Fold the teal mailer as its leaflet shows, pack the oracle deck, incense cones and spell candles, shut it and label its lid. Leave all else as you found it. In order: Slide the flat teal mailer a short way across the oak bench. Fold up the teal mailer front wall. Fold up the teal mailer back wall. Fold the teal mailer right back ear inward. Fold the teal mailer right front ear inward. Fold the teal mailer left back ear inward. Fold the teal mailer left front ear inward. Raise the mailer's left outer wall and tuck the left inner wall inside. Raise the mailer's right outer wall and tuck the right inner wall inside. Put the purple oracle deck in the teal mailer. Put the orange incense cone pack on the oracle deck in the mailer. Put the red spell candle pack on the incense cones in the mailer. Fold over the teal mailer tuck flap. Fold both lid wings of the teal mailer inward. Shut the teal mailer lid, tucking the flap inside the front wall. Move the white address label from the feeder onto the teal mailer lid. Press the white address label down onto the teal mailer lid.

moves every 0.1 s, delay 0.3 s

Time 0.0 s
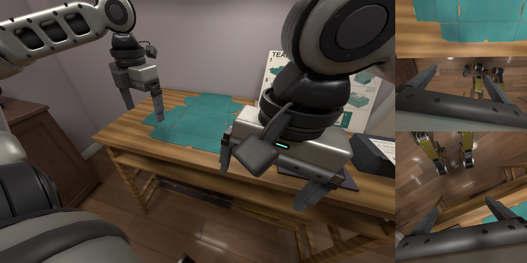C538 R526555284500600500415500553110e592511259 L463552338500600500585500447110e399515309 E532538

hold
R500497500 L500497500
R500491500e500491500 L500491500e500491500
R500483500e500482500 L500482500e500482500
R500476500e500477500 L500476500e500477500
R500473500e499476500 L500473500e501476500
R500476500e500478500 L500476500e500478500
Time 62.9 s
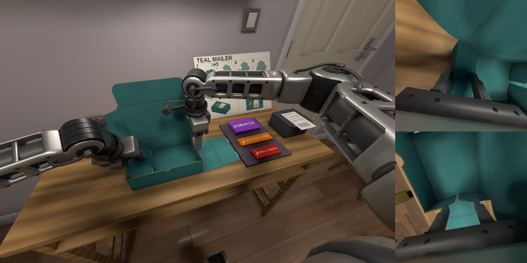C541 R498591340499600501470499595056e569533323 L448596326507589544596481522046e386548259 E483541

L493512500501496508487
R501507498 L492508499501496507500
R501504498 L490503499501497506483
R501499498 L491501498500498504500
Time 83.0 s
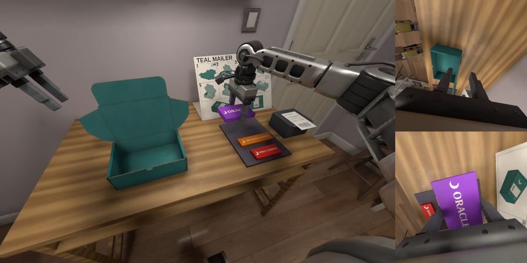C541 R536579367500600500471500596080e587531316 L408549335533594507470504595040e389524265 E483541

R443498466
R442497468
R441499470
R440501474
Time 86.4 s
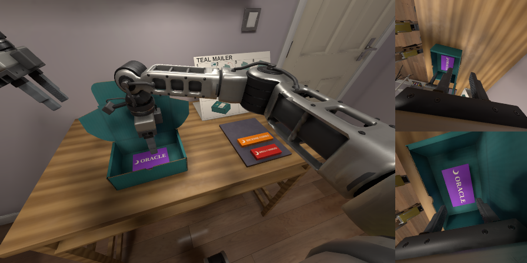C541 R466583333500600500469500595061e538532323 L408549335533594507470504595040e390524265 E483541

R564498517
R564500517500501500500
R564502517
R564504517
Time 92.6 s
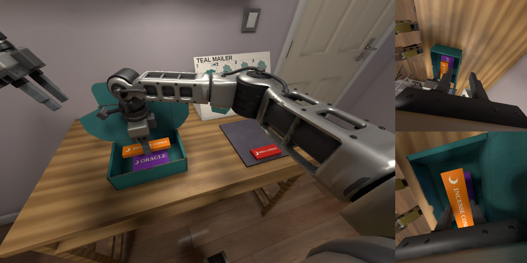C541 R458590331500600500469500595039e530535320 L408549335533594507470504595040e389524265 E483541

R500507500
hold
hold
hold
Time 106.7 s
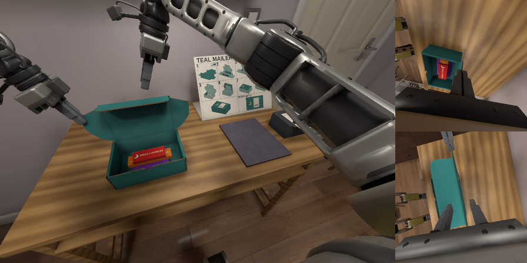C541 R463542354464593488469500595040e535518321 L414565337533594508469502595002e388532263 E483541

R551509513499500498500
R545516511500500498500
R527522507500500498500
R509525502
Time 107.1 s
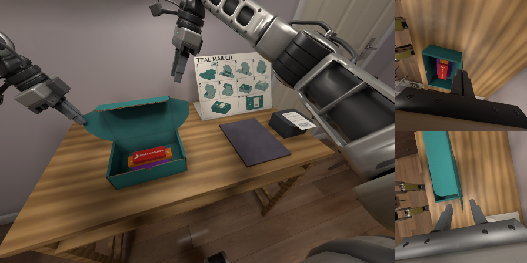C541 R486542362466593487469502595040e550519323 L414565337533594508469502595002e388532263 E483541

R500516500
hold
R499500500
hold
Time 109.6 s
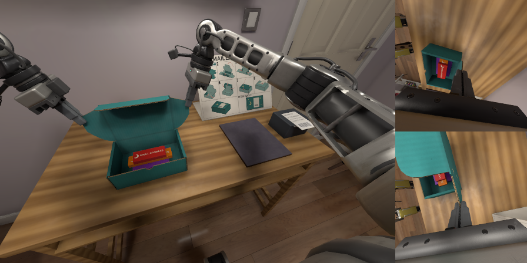C541 R491565361467594491478502597002e563532323 L414565336532594511462502592002e387532262 E483541

R499500492500536500500 L518500497500464500500
R498500493500537500500 L521500500500463500500
R496501494501537500500 L522500502501463501500
R495501495502537501500 L524501504503464501500
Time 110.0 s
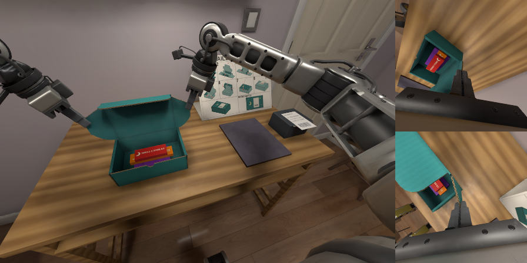C541 R492565357467594507523501597002e572533322 L419565334523594524425501566002e383533256 E483541

R494502496503537502500 L525502505504464500500
R493504496505535503500 L524503506506465500500
R493505497507533504500 L523505506508468500500
R495507496509528506500 L521507504512473500500
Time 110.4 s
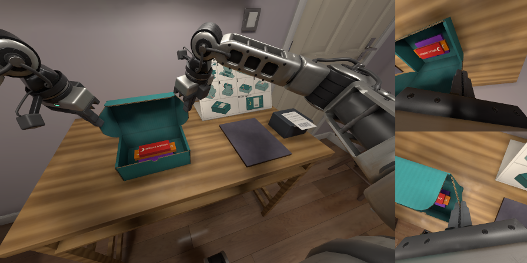C541 R491565354475593526571500570002e572532321 L428565335505593535401499516002e384532258 E483541

R497509495512522508500 L518509501515478501500
R500512492516515508500 L514513497518485502500
R502515491519510508500 L510515493520491504500
R503517490520505508500 L506517490520496505500
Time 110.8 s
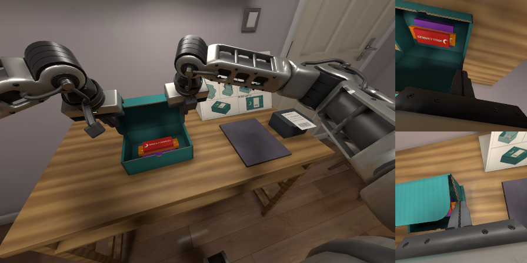C541 R488568352484587547595500532002e568532322 L438567336486587547404500472002e390532265 E483541

R504518490519501507500 L504518490520498505500
R503517491518500506500 L503518491519499506500
R502516491516500506500e499511499 L503516492516500505500e502513498
R500513493513500505500e490482504 L504513494513500504500e505483509
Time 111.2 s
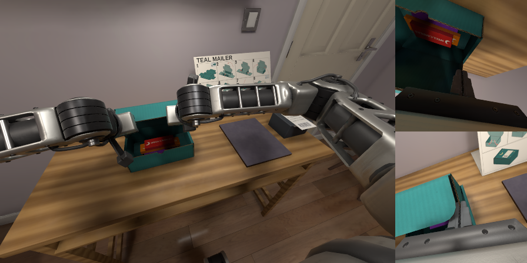C541 R489574348481568571598505521002e570538322 L442574333474568569408504461002e390538266 E483541

R499510494510500503500e491478505 L504511496510500503500e514451521
R500507497507500502500e467442506 L502508498507501502500e523442524
R501506499505500502500e462438504 L500506498504500502500e524453519
R501502501503500500500e474460499 L498503499502500501500e518471512
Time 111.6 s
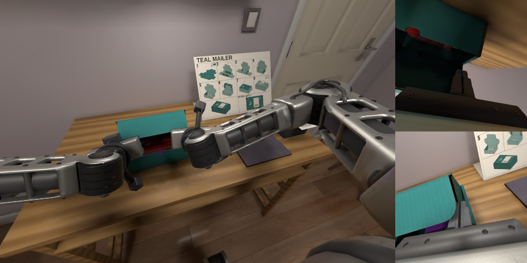C541 R490581345477547585597507522002e570540321 L443580330470547583408507462002e391540266 E483541

R501501501502500500500e489487499 Le507489504
hold
hold
L500500500499500499516
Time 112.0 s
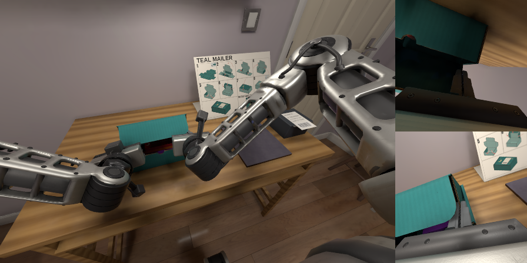C541 R490583344476541588597508523002e558521323 L443582329469541586407507463002e399521274 E483541

L501499498497500499500
L503496492495500498500
L504492486494500498500
L502492483491500497500
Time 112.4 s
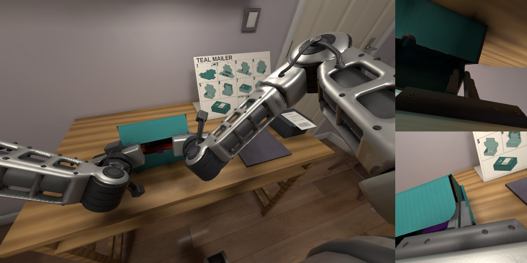C541 R490583344476541588597508523002e557520323 L443582329469541586407507463018e400521274 E483541

L496493484488499496500e488483485
L485495485485499495500e480481474
L477496488484502495522e472484462
L478493495486514496500e465488448
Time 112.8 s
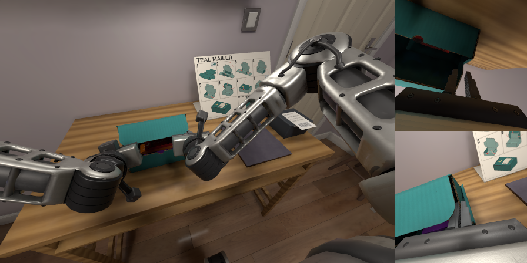C541 R490583344476541588597508523002e557520323 L444580323471552580408507462018e397518272 E483541

L483489502490526497528
L487486505493531497500e471503441
L491486505494531497520e480506452
L496487506495529497500
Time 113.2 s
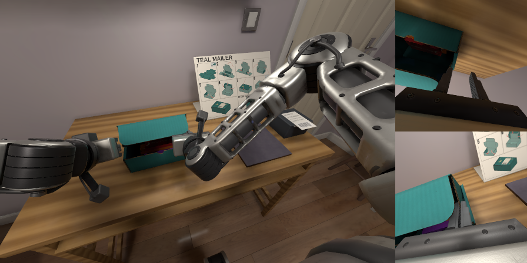C541 R490583344476541588597508523002e557520323 L435577320485570570404505474054e386511256 E483541

L500489507495527498500
L502490507495526498520
L503491507495526498500e498509503
L505491507495526498504e497520510
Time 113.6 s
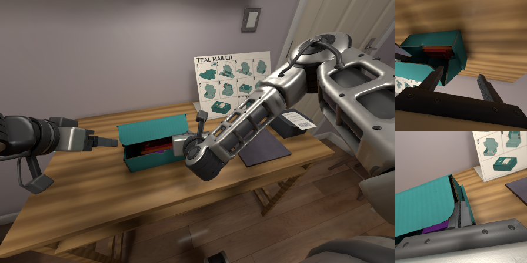C541 R490583344476541588597508523002e557520323 L432571322518576563402509517080e377511235 E483541

L507492507494529498500
L510490508494532497500
L516490510494533497500
L521492511494532497500
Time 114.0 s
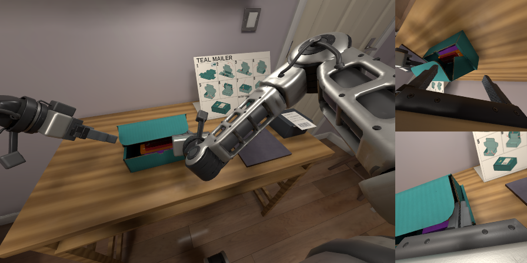C541 R490583344476541588597508523002e557520323 L433567325541579545415515551104e376515236 E483541

L534496515494530497500
L545502518495527497500
L538514515496519498500
R500500500500500500516 L521524509498509499500
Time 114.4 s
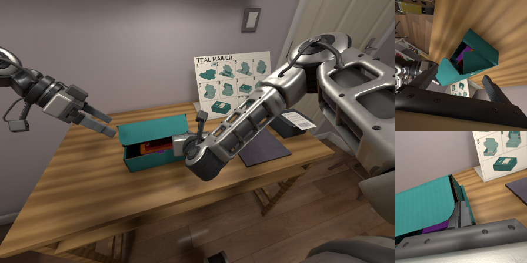C541 R490583344476541588597508523002e557520323 L441563330559580513449524583104e382518252 E483541

R500499499 L508522503501503500500
R500498497499500500500 L503512500504501501500
R502496492497500499500 L501508500503500502500
R504494487494500498500 L499506502502500501491
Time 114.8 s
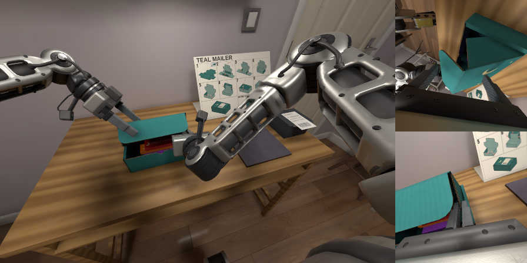C541 R490583344476542588597507523018e557520323 L454570335562578494471530591104e395523270 E483541

R507493486491500498500 L499505502502500501500
R511492488489500497500 L499504501502499501496
R519493495486500495500 L499506501504499502500
R527495502484500495500e541481487 L498507501506500503494e497496494
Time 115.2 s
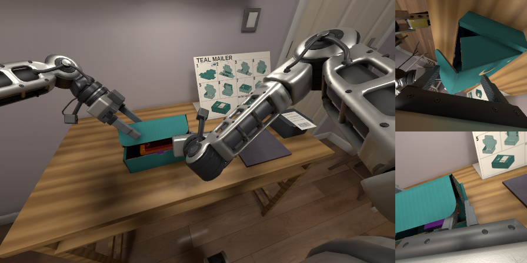C541 R492581340477548585597507523018e558518322 L455572336561579498471524593096e394524270 E483541

R527494507488500497500 L498507502507500503500
R524491510 L498505503508500503491
R522489511 L498505504509500503500
R521489512 L498505504509500503490
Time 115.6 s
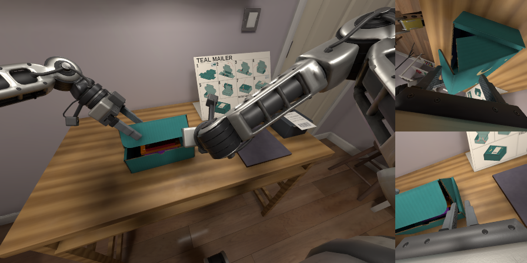C541 R501578339481565573598505521018e571512319 L454573337559581504471517594087e393523269 E483541

R517491510 L498505503508499503500
R512494507 L499506501506500502493
R506497504 L500508500506500502500
L500510498507500502496
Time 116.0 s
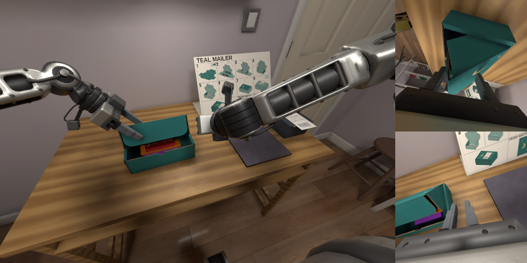C541 R510574344481567572598505521018e586510313 L454575338556582514470504595069e391523267 E483541

L501511496506500502500
L501513494504500502500
R500500500 L501515494503500502500
Re499496499 L501516494502500502503
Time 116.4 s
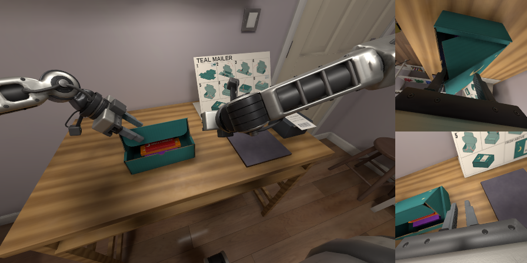C541 R512573345481567572598505521018e590510310 L454577338554581524470492595059e389523264 E483541

L501516494501499501500
L501516494500500501500
L501512495499500501500
hold
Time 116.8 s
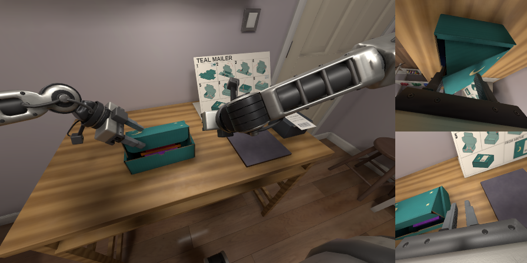C541 R512572345481567572598505521018e590509310 L455581336551581530470484594064e387523261 E483541

hold
R512495503 L502508493492500498520
R527490506499500501512e537514478 L503509488488500497535
R543485509499501502500e554524463 L504509487488500498500
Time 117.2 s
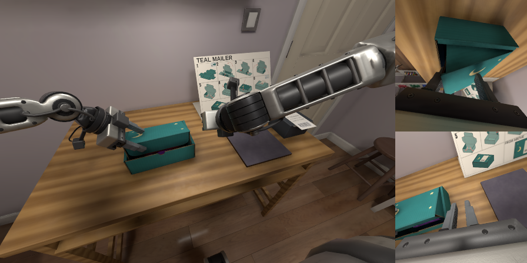C541 R512572345481567572598505521018e590509310 L455583335550580533470481593065e386524260 E483541

R555483510499502505500e560529446 L503507490490500498500
R557487507499504511500 L503507492492500498500
R555493503498505516500 L502507496494500498500
R555498501497507521500e533556425 L501507498495500499500
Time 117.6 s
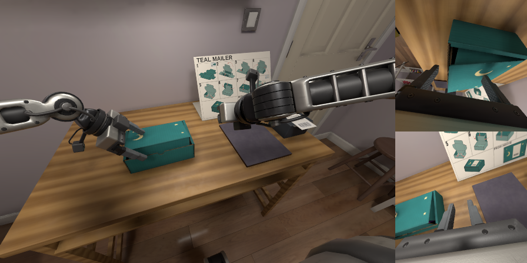C541 R526567348480567571598507520030e604514301 L456585331553582524470492595101e386525261 E483541

R558501500496509526500e519548422 L501507499
R561504499495511529500e508539424 L500506499
R561505499496511531500e498534433 L500505499
R561506499496511532500e492531445 L500501499
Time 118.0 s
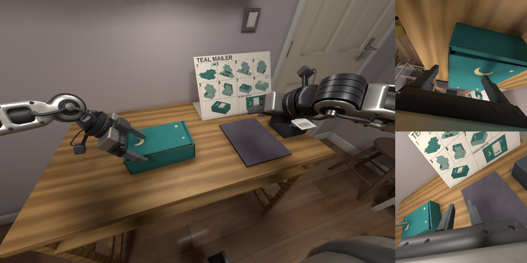C541 R550565349468563571593534511030e624535271 L456587330554582518469499595100e387526262 E483541

R562507499495511532500e488530460 L500494499499500500460
R561509500495511531500e486531475 L491476499500500501460
R561512501495510530500e486530487 L476456499503500502460
R560515503496509528500e488527498 L459453502507500505460
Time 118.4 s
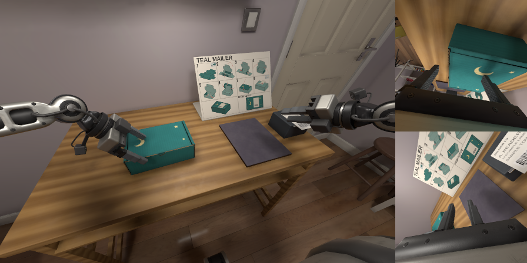C541 R577567348454549574568573494030e624551242 L456588330554582518470500595096e387527262 E483541

R559517506496509526500e492521509 L446461508512500509460
R552517507497508521500e495515514 L447472511513499510480
R540514506498506515500e498509515 L458480510511499508500
R524509504498503509500 L475488506506500505500
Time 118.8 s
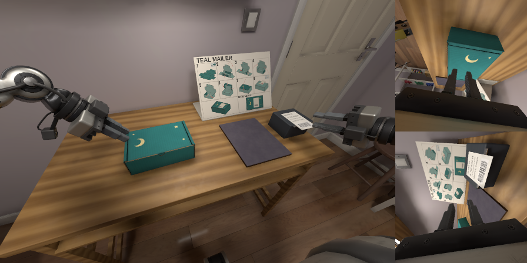C541 R604572349447532579528594481030e618563235 L443571330550583525470490595006e383520255 E483541

L490495503502500502500
R501501501 L498499501
R500501500500501500500
hold
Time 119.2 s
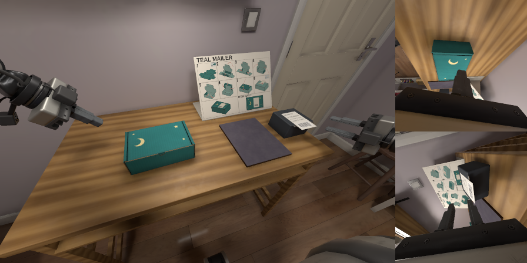C541 R619577351447523581507597477030e617568241 L428563334541584536471475592000e379518247 E483541

R500500500
hold
R500503501501500500500
R498513504506500502500
R495522508510500503500
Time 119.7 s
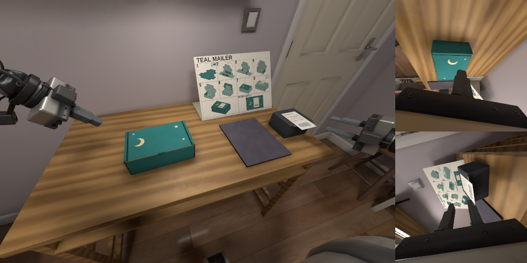C541 R618577351447523582507597477030e617568241 L428564334541584536471475592000e379518247 E483541

R491526515511501503500
R488523520509501503500
R487515520505500502500e494509517
R490506516
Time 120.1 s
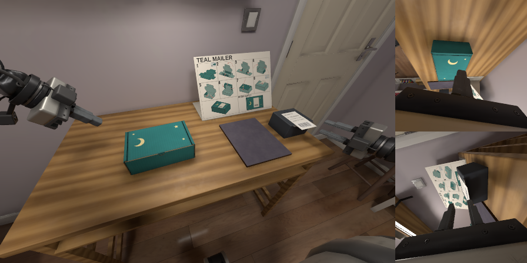C541 R617584354447513584504599487030e614574243 L428564334541584536471475592000e379518247 E483541

R495501508
R498500502
R500501500
R500501500500500500470
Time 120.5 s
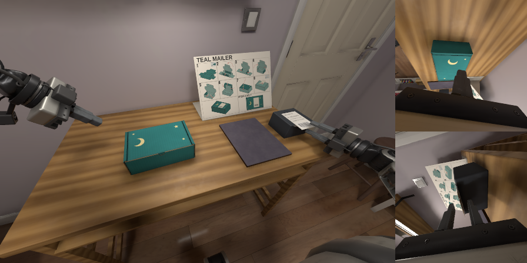C541 R612589361447506584502600494030e610579250 L428563334541584536471475592000e379518247 E483541

R500500500
hold
hold
hold
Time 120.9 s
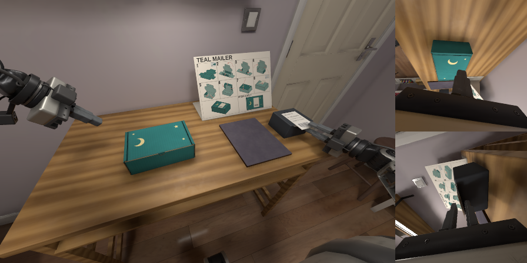C541 R612589362447506584502600493004e610579250 L428563334541584536471475592000e379518247 E483541

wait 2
Re507491497
Re512483496
Re513481496
Re513481497
